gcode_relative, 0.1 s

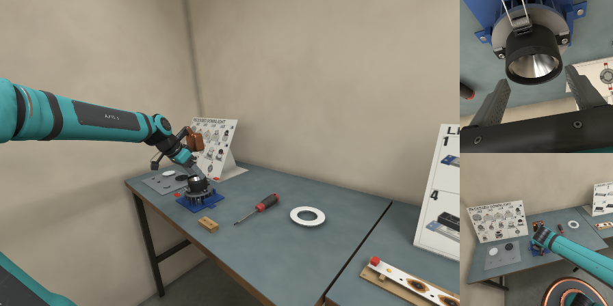R 468 240 113, 53 4 -85, -10 100 -1, 72. Camera 175 -485 399, 51 81 -28, 83 -55 -11

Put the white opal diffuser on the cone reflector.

G91 G1 X0.2 Y7.8 Z3.7 A0.0 B0.2 C1.0 S72.3
